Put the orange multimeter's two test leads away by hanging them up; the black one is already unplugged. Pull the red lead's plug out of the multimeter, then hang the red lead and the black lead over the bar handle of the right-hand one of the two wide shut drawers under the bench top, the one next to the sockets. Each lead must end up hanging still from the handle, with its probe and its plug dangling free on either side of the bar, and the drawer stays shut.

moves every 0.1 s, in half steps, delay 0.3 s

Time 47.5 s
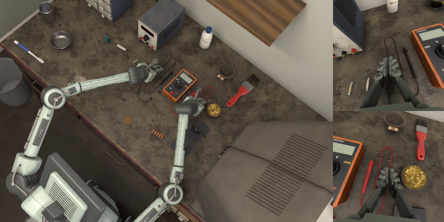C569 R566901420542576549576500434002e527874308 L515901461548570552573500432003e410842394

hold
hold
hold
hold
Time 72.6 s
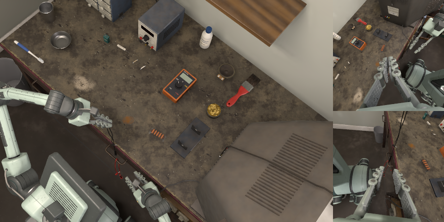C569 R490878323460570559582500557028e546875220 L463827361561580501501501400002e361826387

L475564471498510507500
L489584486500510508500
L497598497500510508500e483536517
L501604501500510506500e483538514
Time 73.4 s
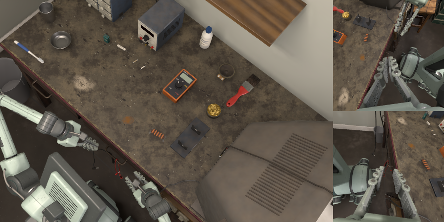C569 R490878323460570559582500557028e546875220 L451850348553585494488500401002e351836390

L500528500500502503500
L500512500
L500504500500502500500
hold
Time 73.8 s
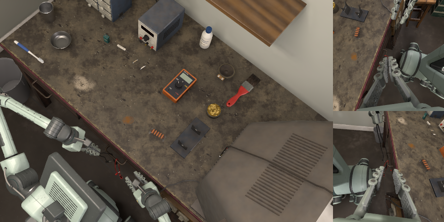C569 R490878323460570559582500557028e546875220 L451869348550586491483500402002e350842392

hold
hold
hold
hold
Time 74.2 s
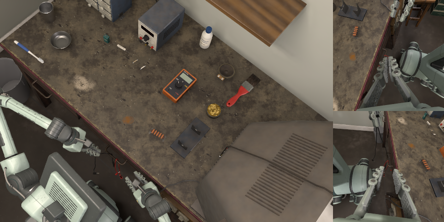C569 R490878323460570559582500557028e546875220 L451870348549587491481500402002e350843393

hold
L500502500
L501508501
L503518503500502503500
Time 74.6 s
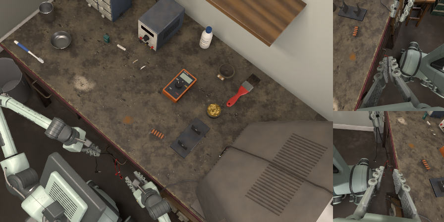C569 R490878323460570559582500557028e546875220 L451870348549587491481500402002e350842393

L506536506501506504500
L507556507503508506500
L510572510501508507500e510516510
L511582512503510509500e514518512
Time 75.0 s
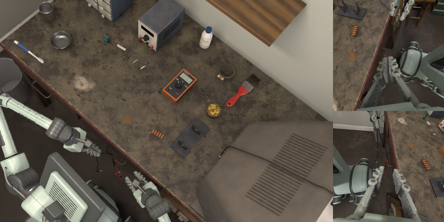C569 R490878323460570559582500557028e546875220 L451872348548587490481500402002e350843393

L511586512503512509500e519522515
L511588512503512509500e522526517
L510588513503512509500e527526516
L511586512503512509500e528522515
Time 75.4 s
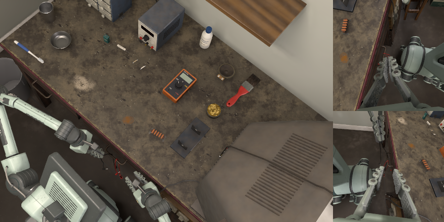C569 R490878323460570559582500557028e546875220 L454887350543590489474500403002e353847396

L510574510504510507500
L508560509503508506500
L506542506501504504500
L504526504503502503526
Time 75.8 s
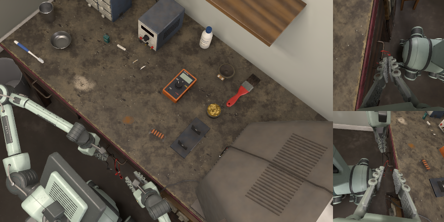C569 R490878323460570559582500557028e546875220 L456907353535593486465500406002e359852399

L503512503
L499502501500500500500
hold
L500500500
